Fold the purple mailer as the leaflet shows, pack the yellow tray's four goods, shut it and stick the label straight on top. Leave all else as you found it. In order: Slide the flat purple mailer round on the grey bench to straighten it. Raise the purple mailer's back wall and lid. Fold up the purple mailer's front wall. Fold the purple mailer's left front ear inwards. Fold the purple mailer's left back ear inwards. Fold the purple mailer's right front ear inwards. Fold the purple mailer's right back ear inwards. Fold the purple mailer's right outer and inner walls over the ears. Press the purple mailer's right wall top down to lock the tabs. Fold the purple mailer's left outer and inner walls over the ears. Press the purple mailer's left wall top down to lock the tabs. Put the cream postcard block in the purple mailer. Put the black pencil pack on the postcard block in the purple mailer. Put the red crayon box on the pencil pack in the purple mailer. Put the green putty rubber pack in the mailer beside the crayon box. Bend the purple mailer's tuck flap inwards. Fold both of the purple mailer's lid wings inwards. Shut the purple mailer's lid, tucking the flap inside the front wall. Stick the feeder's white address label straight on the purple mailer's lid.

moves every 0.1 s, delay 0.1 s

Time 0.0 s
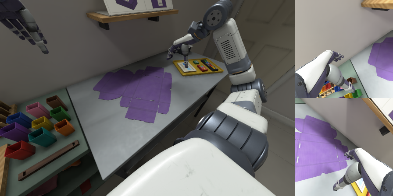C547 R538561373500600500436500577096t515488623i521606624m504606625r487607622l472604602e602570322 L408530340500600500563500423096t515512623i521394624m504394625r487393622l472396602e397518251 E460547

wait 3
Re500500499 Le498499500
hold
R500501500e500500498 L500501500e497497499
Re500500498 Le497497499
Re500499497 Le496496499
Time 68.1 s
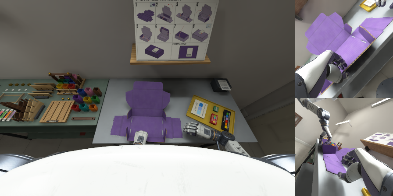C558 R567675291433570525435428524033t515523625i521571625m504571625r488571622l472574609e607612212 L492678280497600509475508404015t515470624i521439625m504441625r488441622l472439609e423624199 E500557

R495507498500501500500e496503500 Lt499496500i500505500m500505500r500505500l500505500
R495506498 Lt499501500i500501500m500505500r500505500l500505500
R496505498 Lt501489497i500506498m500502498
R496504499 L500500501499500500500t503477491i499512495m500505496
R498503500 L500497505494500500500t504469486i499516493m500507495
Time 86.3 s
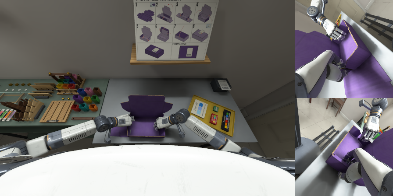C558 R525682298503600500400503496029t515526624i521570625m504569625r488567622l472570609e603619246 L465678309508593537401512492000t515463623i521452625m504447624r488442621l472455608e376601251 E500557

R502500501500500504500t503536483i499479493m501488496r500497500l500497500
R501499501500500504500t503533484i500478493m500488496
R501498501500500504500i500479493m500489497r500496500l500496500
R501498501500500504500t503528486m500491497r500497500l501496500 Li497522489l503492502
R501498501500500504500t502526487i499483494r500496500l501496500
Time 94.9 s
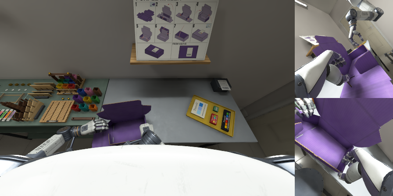C558 R492662281504599485477516596033t515523624i521571625m504571625r487571622l473573609e561633219 L426670295569570520433572480034t515477624i521429626m504429625r487429621l473426609e376602223 E500557

R457501490499490500500 L501478494e500493482
R468505492499493500500 L500480494e501495484
R480508495500495501500 L500484495e503498486
R491507498 L500491498e503500492
L500497499
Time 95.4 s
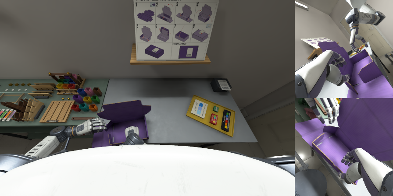C558 R474664277507598484464517592033t515523624i521571625m504571625r487571622l473573609e550633223 L426660292569570521433572480034t515477624i521429626m504429625r487429621l473426609e377600214 E500557

hold
hold
hold
hold
R501508500t500503501i500495500m500495500r500494500l500495500 Lt500494500i500506500m500504500r500504500l500505500
R501516501
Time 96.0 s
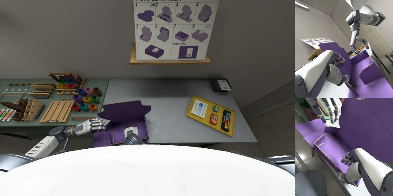C558 R473664277506599484464517592033t515523624i521571625m504571625r487571622l473573609e550633223 L426659292569570520433572480034t515477624i521429626m504429625r487429621l473426609e377600214 E500557

R501522501t500504500i500494500m500495500r500494500l500495500 Li500506500m500505500r500504500l500505500
R500522500t500506500i500494500m500495500r500494500l500495500 Lt500496500i500506500m500505500r500504500l500505500
R500521499t500506500i500494500m500495500r500494500l500495500 Lt500496500i500506500m500505500r500504500l500505500
R500517499i500494500m500495500r500494500l500495500 Li500506500m500505500r500504500l500505500
R500510500t500505500i500494500m500495500r500494500l500495500 Lt500496500i500506500m500505500r500504500l500505500
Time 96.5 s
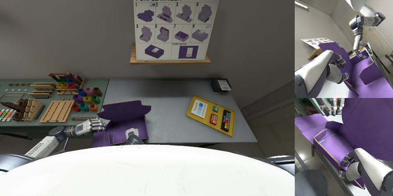C558 R473674277506599484464517592017t515530625i521562626m504563625r487561622l472565609e552633223 L426660292569570520433572480018t515470624i521439626m504437625r487435621l472434609e377600214 E500557

Rt500505500i500494500m500495500r500494500l500495500 Lt500496500i500506500m500505500r500504500l500505500
Rt500506500i500494500m500495500r500494500l500495500 Lt500496500i500506500m500505500r500504500l500505500
Rt500504500i500494500m500495500r500495499l500495500 Lt500496500i500506499m500505500r500504500l500505500
Rt500500499m500494500l500495500 Lt500496500m500505500r500504500l500505500
R501500500t500507498i499495498m500499499r500496500l500492500 L501500501t500496500m500505500r500504500l500505500
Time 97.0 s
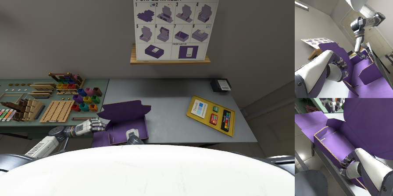C558 R473677277506599484464517592004t515536625i521554626m504555626r487552622l472557609e552633223 L426659292569570520433572480004t515464624i521448626m504444625r487441621l472442609e377600214 E500557

R509500502500501500500t502520493i499489496m500497498l500494500 L504500506499498500500t500496500r500505500
R518499505500503500500t503531486i498485492m501495496 L509501511498496500500t500495500r500505500
R525499507499504500500t504532485i498481491m501494497 L512501514498495500500t500496499i500502500
R527500508499505500500i499479490m501494497r501494497l500499500 L513502515498495500500t501486495i499508497m500504498
R527500508500505499500e519500499 L513502517498494500500t503476489i498514494m500507497
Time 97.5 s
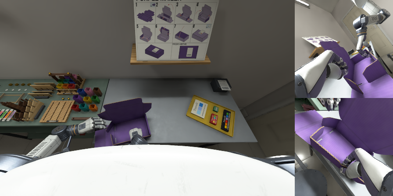C558 R478677279506599484466517593000t515540624i518553626m504552624r487550622l472550609e557633222 L429660295568570522434572477000t515460625i521449625m504449625r487448621l472447609e379602214 E500557

R526500507500505499500t503530485i499480491m500494497e519499500 L513502517498494500500t502483493i499510496m500505498
R526500508500505500500 L513501516498494501500t502493498i500505498m500501500
R527500508500505500500 L513501516498494501500t501499499i502502499m500499500
R524500507500505500500 L512501514499495500500t501499499
R520501505500504500500 L509501511499496500500
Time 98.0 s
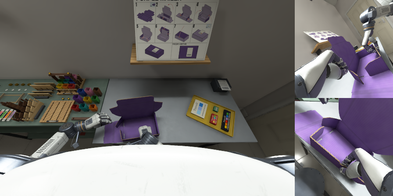C558 R493676283504599484475517595000t516539624i520552626m505551624r487548622l472549609e566632221 L436661304565571526437570466000t514458624i521449626m504450625r487449621l472447609e381606216 E500557

R512500504 L505500507m500501500
hold
hold
hold
hold
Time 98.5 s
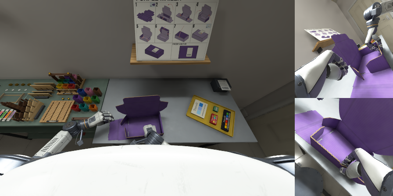C558 R499677284503599484478517596000t516540624i520553626m505551624r487548622l472549609e570632220 L439661308564572528438569464000t515458623i522449625m504450625r487449621l472447609e383607217 E500557

hold
L500501499
hold
hold
Rt502530486r502494497
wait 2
R500504500 L507507507500497500500i499503499e504506504
R500507500 L515516515500494500500e512514506
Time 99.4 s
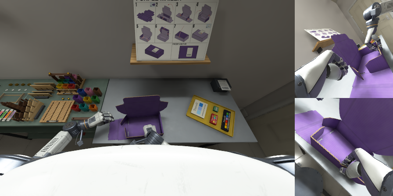C558 R499676285503599484478517596000t516540624i520553626m505551624r488548622l472549609e570632220 L439661307564572528438570464000t515458623i522449625m504450625r487449621l472447609e383607217 E500557

R501506500 L518524517500493500500e519520508
R501505499499501499500 L518528513499494500500
L518524502499494501500
L521516492498493502500
R501505499 L524507486497489504500
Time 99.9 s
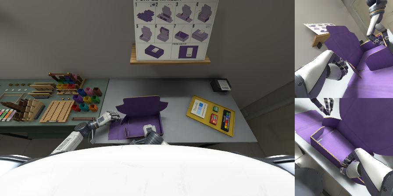C558 R499677285504599484479517596000t516539624i520552626m505551623r488548622l472549609e569632220 L447672313561572534442569457000t514459623i521449625m504451625r487449621l472447609e392616219 E500557

L527501486496485504500
L526499491495483503500
L524499496495482502500e514501479
L522499501495481500500
L520499504496481499500
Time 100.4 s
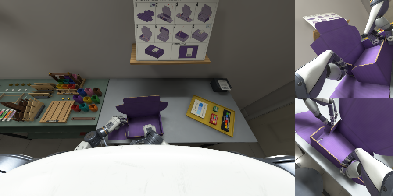C558 R499677285503599484479517596000t516539624i520552626m505551623r488548622l472549609e569632220 L459674308547578542452562438000t514459623i521449625m504451625r487449621l472447609e399616207 E500557

L519500507498482497500
Rt501530485m500496498r501495498 L516501508501482496500
L514502509502482495500
L512502510502483495500
L508501508502488496500
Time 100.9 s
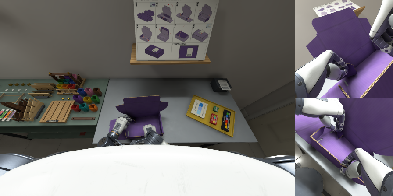C558 R499677285504599484479517596000t515539624i520552626m504551623r488548622l472549609e570632220 L467674311536577552476562425000t514459623i521449625m504451625r487449621l472447609e423622196 E500557

L505501506501493498500
L502501504
L500500502500501500500
L495499497499507502500
L490496492498513504500
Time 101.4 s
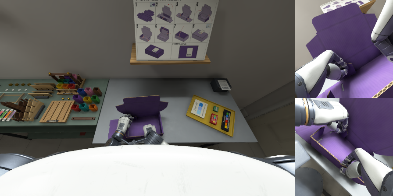C558 R498677285504599484479517596000t515539624i520552626m504551624r488548622l472549609e569632220 L470674314532574559490564424000t514459623i521449625m504451625r487449621l472447609e438623194 E500557

L484486490498517505500
L481478490498518505500
L482475491499516504500
L486477493499512503500
L493486496499507502500
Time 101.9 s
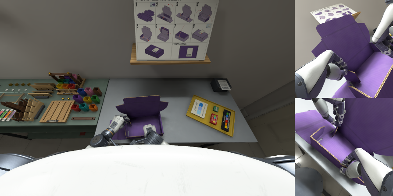C558 R499677285504599484479517596000t515539624i520552626m504551623r488548622l472549609e570632220 L463667309540579547465561428000t514459623i521449625m504451625r487449621l472447609e401615202 E500557

hold
hold
hold
Li500502500
hold
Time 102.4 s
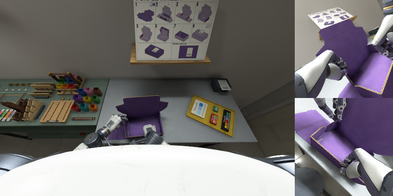C558 R498677285504599484479517596000t515539624i520552626m504551624r488548622l472549609e569632220 L461663308541580544460559430000t514459623i521449625m504451625r487449621l472447609e392611205 E500557

L499500501
hold
hold
hold
L488499495503503501500t501499500i500500499m500498500r500499501l500498500e502496490
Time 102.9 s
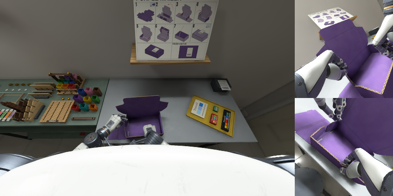C558 R499677285504599484479517596000t515539624i520552626m504551624r488548622l472549609e569632220 L461663308541580544460559430000t514459623i521449626m504451625r487449621l472447609e392611205 E500557

L474498489506506501500t500507501i500492501m500491501r500491501l499492501e506493479
L462498483508509501500t500516501i500483501m500483501r500483501l499486501e508491475
L455500479509512501500t501517500i501480501m500482500r501486500l500484500e504490480
Rt501529486m500497499r501494497 L453506477508515500500i500485499r501491499e496491492
L456513478505517498500t500505500i500493498m500494500r500494499l501493499e489494506
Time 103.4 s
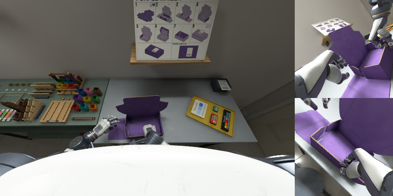C558 R498677285504599484479517596000t515539624i520552626m504551624r488548622l472549609e569632220 L444662300547575547449566445026t515474624i522434627m504433625r488433622l472432610e394607196 E500557

L459517479503519497500i499498499e484497517
L461519480502519497500m500499500e483500524
L468522482502518498500e486504527
L477525485501516498500
L490525492500512499500
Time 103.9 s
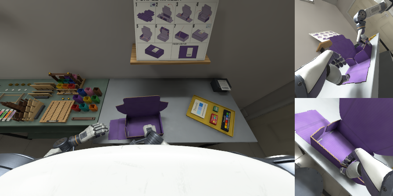C558 R499677285504599484479517596000t515539624i520552626m504551624r487548622l472549609e569632220 L426671289563570534438572467033t515477624i521429626m504429625r487428621l472427609e388606204 E500557

R501504499499500500500 L502523498499507500500
R501494501496500500500 L506515501
R501484504493500499500
R499476507492500499500e492504522
R499477507492500499500e492504524 L501500500
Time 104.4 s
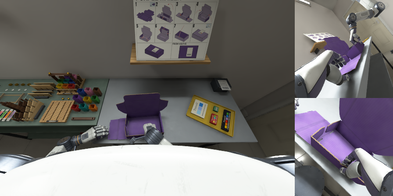C558 R499673285504597478479523595000t515539624i520552626m504551624r487548622l472549609e568632222 L426679287566569528436572473033t515477624i521429626m504429625r487428621l472427609e388611211 E500557

R499486505494500499500 L512501501
R500495502 L523501502
L528500502e506503496
R501502499501500500500 L526499502e505502497
R501510495504500500500 L517496501500501500500
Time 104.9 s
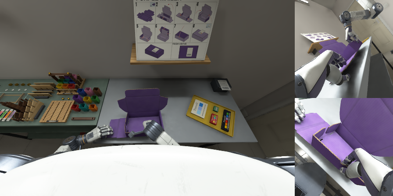C558 R499668287505596471479529593000t515540624i520553626m504551624r487548622l472549609e565634228 L434679288566570528436572472033t515477624i521429626m504429625r487428621l472427609e390612210 E500557

R501520491507500500500 L508492501500503500500
R500525490508500501500 L503490500501504500500
R500525491507500501500 L502489500500504500500
R500523495505500501500 L502489500500503500500
R500520499502500500500 L503490501500503500500t501500500
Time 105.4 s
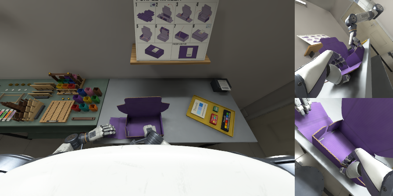C558 R499677284504598483479518596000t515539624i520552626m504551624r487547621l472549609e570632222 L438675288567570525434572476033t515478625i521429626m504429625r487428621l472427609e389611210 E500557

R501520500t504532484i499482491m500496497r501497499 L507484501500504499500
R501515501 L512476503500506498500
R501510502 L520469503500505498500e489491500
R500509503 L528468503500504499500t501496499e491491498
R500509502 L534472504e496495497
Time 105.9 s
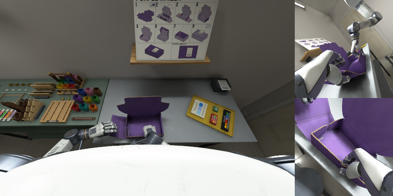C558 R499680285503599484479516596000t517537625i522549625m504548621r488544620l472549609e571632222 L445663289570569520434573481036t515480625i521429626m504429625r487428621l472427609e385607211 E500557

L538478505t501495499e501501499
L539486505e505506501
L534492505t500496500e507508503
L509497503500499500500e502501499
L480500500500498500500e495493494
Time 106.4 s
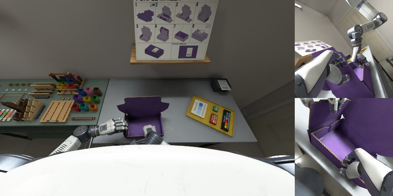C558 R498680285503599484479517596000t517536625i522549624m504547621r488544620l472549609e570632222 L463654290570568519434573482032t516476624i521429626m504429625r487428621l472427609e386608211 E500557

L458503498500498500500e490486491
L449505497500498501500t499499500e489485492
L447510497499498501500t499500500e491487495
L448516496499498502500t499501500e494492498
L449523497499498502500t500502500e497497502
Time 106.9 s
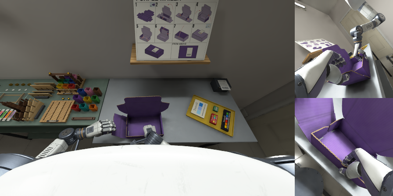C557 R498680285503599484479517596000t517536625i522549624m504547621r488544620l472549609e570632222 L441657289569570521434572479031t515475624i521429626m504429625r487428621l472427609e382602208 E500557

L453529497499498502500e499502507
L464535499499498503500e503509511
L477539501499499504500e507514514
L502532503499500503500e509515511
L523520505499502503500
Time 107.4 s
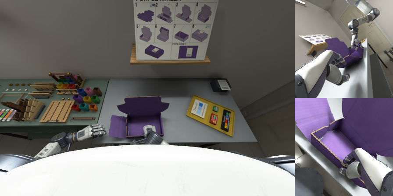C558 R499680285503599484479517596000t517536625i522549624m504547621r488544620l472549609e571632222 L423674287565573523431568477033t515477624i521429626m504429625r487428621l472427609e383605212 E500557

L535504506499503502500
L539490506499504501500
L538479507499506502500
L536474507499509503500e489493508
L536477508499511503500e489495516
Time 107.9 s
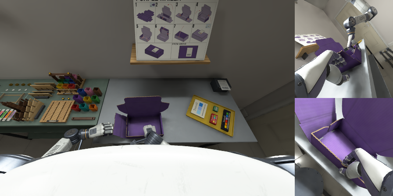C557 R498680285503599484479517596000t517536625i522549624m504547621r488544620l472549609e570632222 L439672289564575517428566480033t515477624i521429626m504429625r487428621l472427609e385608214 E500557

L540484509499511503500e496502521
L542494509499509503500e504510521
L539503508500506504500e508513519
L529509507499503508500m500498500
L518511507499501512500i500495501m500499500
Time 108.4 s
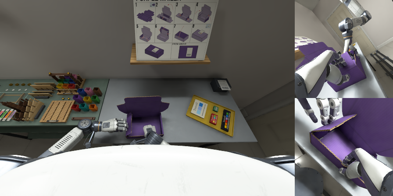C557 R499680286503599484479517596000t517536625i522549624m504547621r488544620l472549609e571632222 L461666292560580506420560493030t515477624i521435624m504430625r487428621l472427609e384610223 E500557

L509508506499500509500i500493501
Li500495501
hold
Li500501500
Lm500499501
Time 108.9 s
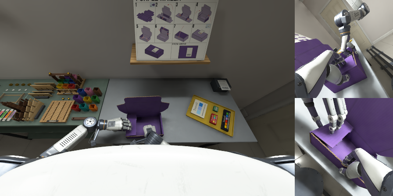C557 R498680286503599484479517596000t517536625i522549624m504547621r488544620l472549609e570632222 L464669294551586505415552493034t515477624i521427626m504429624r487428621l472427609e383610227 E500557

hold
L500503502499500504500
L502504503499501510500m500499502
L504504504499502516500
L504504505498503518500
L504504505498502518500
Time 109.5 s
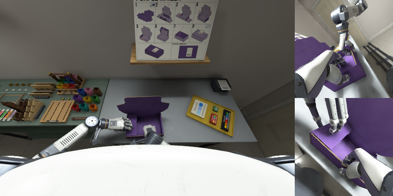C557 R498680286503599484479517596000t517536625i522549624m504547621r488544620l472549609e570632222 L465670294540592503409540494033t515477624i521429626m504429626r487428621l472427609e381609231 E500557

L503505505498501518500
L503507505499500518500
L504509505499500518500m500501500
L503514505499500516500
L501521506499501511500m500501499
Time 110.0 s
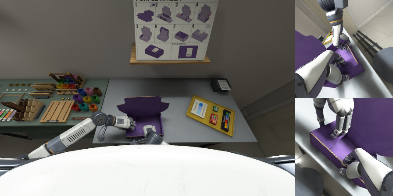C557 R498680286503599484479517596000t517536625i522549624m504547621r488544620l472549609e570632222 L466672296510600501401510495034t515477624i521429626m504428626r487428621l472427609e382609241 E500557

L499525506499503507500
L497524505499505504500
L497518505500505503500m499501500
L498509503500503501500
Li500502500
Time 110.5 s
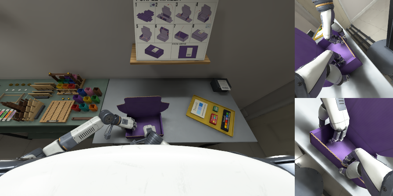C558 R498680285503599484479517596000t517536625i522549624m504547621r488544620l472549609e570632222 L465682298497600500400497501034t515477624i521428626m504429625r487428621l472427609e387614246 E500557

Lm500501500
hold
Lt500495500r500505500l500505500
L497502501500500499500i500501500
L496502501500500498500t500495500m501500500r500505500l500505500
L495501501500500497500t501493498i500506499m501503499r500503500
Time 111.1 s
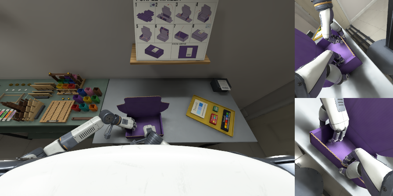C558 R498680286503599484479517596000t517536625i522549624m504547621r488544620l472549609e570632222 L465682298498600500400498502031t515474625i521428626m503429626r487432622l472431609e387614246 E500557

L495501501500500497500t502479493i500515496m501508497r500503499
L495501501499500496500t504467486i499523493m500512496r501506498
L495500501499500496500t504466484i499523492m500512496r501507498
L495500501500500496500t504467485i499524492m500512496l500502500
L497499501500500496500i500522492m500511496r500505499l500503500
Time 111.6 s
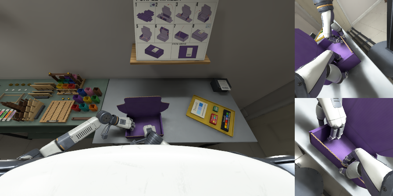C558 R498680285503599484479517596000t517536625i522549624m504547621r488544620l472549609e570632222 L463683298504600500400504502013t515463621i521436624m504436624r488437620l472433609e385613244 E500557

L499498501500500496500t505473487i500519493m500509498l500504500
L500498501500500496500t505474487l500504500
L500498500500500494500t504473487i498518494m500507499r500501500l500504500
L499498500499500491500t504472486i498519493m501508498l500504500
L499498500499500490500i498520492m501509497r500502500l500503500
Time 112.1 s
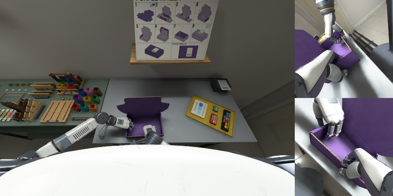C558 R498680285503599484479517596000t517536625i522549624m504547621r488544620l472549609e570632222 L462683298512599500401512502004t515459621i521440624m504441624r488440620l472439609e384611243 E500557

L499499501500500490500t505470485i499522491m501511496l500503500
L500499501500500490500
L499499501500500491500t506470483i503522490m500511495r500503499l501503499
hold
hold
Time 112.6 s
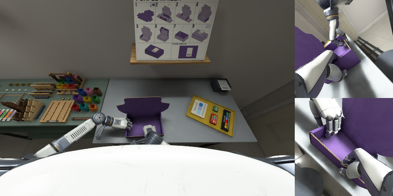C558 R498680285503599484479517596000t517536625i522549624m504547621r488544620l472549609e571632222 L462682298528596500404528503003t515460622i518442625m504442625r488441620l472440609e384612240 E500557

L500499501499499498500
hold
hold
hold
R501504499 L500498501500499503500
R502500500 L502497502500499507500t504469484i501521491m501509496r501503499l500502500
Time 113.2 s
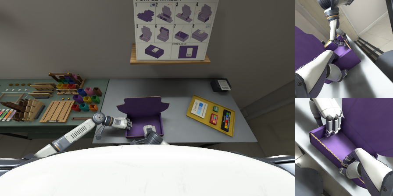C558 R498680285503599484479517596000t517536625i522549624m504547621r488544620l472549609e570632222 L462682298528596499404528502003t515460622i519442625m504442625r488441620l473440609e384612240 E500557

R508500508 L508497510500500506500
R516501518 L516498521
R524501528499501500500e516499519 L524500531500500500500i503522490m500510495r500503499l500503499
R530501535 L529499537
R532502539500501500500 L531499539500501500500i501521490
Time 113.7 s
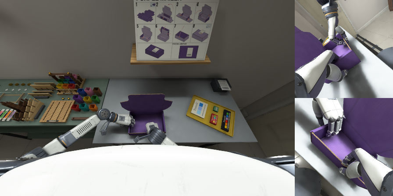C558 R504680291503599483480517596000t518537625i523550625m504548622r488545621l472549609e574632226 L468682305521598499402521503003t515460622i519442625m504442625r488441620l472441609e389615247 E500557

R531502538500501500500 L530499538i495518491m501509495r500503499
R531501538 L530499538
R531501538500501499500 L531499539501500500500t502469483i502521490
R531503537 L530500539501501500500
R529504535499501500500 L529500537
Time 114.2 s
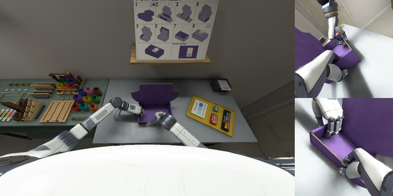C558 R520680311503599483482517597000t518537625i523550625m504548622r488545621l472549609e583630237 L484682325520598499402520505003t516460623i518442625m504442624r488442620l471442609e406621266 E500557

R525504530499501500500t501532484i496483492m501497499 L524500531500500499500
R519504522 L518500522
R511504511 L510499512t501469484i501520491m501509496r500504499l502502500
R505504504
Lt500469484i498518492
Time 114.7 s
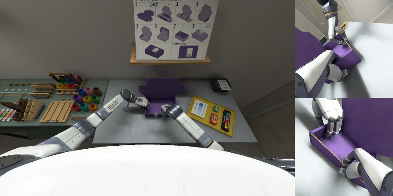C558 R531680324503599483483517597000t518537625i523550625m505548622r488545621l472549609e587628244 L495682339521598498402521506003t517460623i522442625m504443624r488442620l472442609e420620278 E500557

Lt499468483i491515493m500507496
hold
Li496518491r501505498l502503499
L500500501500500500500t501476489i499515494m500507497r501504498l502502499
L501500501500500502500t500492497i500505498m500502499r500501499l501501500
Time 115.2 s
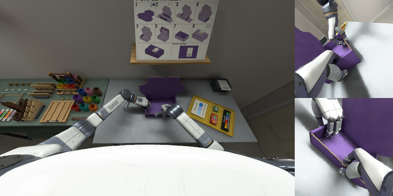C558 R531680324503599483483517597000t518537625i522550625m505548622r488545621l472549609e587628245 L495682339521598499402521506004t515460623i522442625m504442624r487442621l472442610e420620278 E500557

L501500501500500505500t500501500i499499500m500499500r500499500l500499500
L502499501501500506500t500503500i500497500m500497500r500497500l500497500
L502499501501500506500t500504500i500495500m500495500r500495500
L501500500500500505500t500514500i500487500m501488500r500489501l500489500
L501499500500500505500t500515500i499490500m500490500r500490501
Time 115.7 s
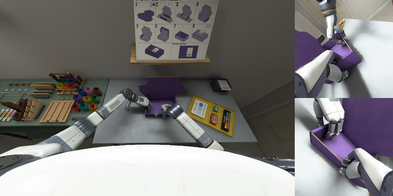C558 R531680324503599483483517597000t518537625i523550625m505548622r488545621l472549609e587628245 L495682339513599500401513507011t515465623i522439625m504439625r487440620l472439609e420619280 E500557

L501487500500500505500t500510501i499494500r500493501l500491500
L501474500500500506500r500497500l500495500
L499466501500499506500
L496464501500498506500
L490470503500495504500
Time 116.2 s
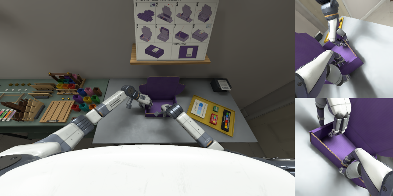C558 R531680324503599483483517597000t518537625i523550625m505548622r488545621l472549609e587628245 L495673339504600500400504506034t515478624i521429625m504429625r487429621l472427610e418617282 E500557

L486481504500494502500
L488491503500496500500
Rt500532485
hold
hold
